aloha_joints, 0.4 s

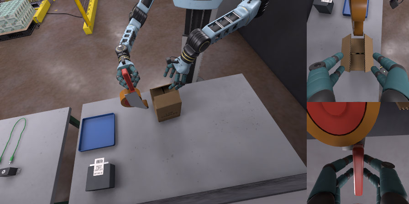R joints 54 20 -38 47 -49 25 1, 779 -141 343, 80 60 -1, -59 80 3, 15, tips 18 -15 130, 19 17 131, -19 17 131, -19 -15 131. L joints 89 15 -96 54 -78 55 -107, 665 19 282, 30 -40 -87, -80 -60 0, 66, tips 19 41 131, 19 -41 131, -19 -41 131, -19 41 131. Torso joints 872. Base. Camera 1089 155 817, -45 -28 -85, -36 92 -11
[1.560, 0.256, -1.683, 0.946, -1.365, 0.963, -1.865, 0.59, 0.019, 0.041, 0.131, 0.019, -0.041, 0.131, -0.019, -0.041, 0.131, -0.019, 0.041, 0.131, 0.935, 0.347, -0.668, 0.823, -0.849, 0.441, 0.019, 0.13, 0.018, -0.015, 0.130, 0.019, 0.017, 0.131, -0.019, 0.017, 0.131, -0.019, -0.015, 0.131, 0.872, 0.000, 0.000, 0.000]

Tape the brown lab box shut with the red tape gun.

[1.563, 0.261, -1.684, 0.958, -1.367, 0.962, -1.858, 0.59, 0.019, 0.042, 0.131, 0.019, -0.041, 0.131, -0.019, -0.041, 0.131, -0.019, 0.041, 0.131, 0.934, 0.357, -0.680, 0.847, -0.854, 0.426, 0.038, 0.00, 0.018, 0.010, 0.117, 0.020, -0.023, 0.104, -0.018, -0.021, 0.106, -0.018, 0.023, 0.105, 0.873, 0.000, 0.000, 0.000]
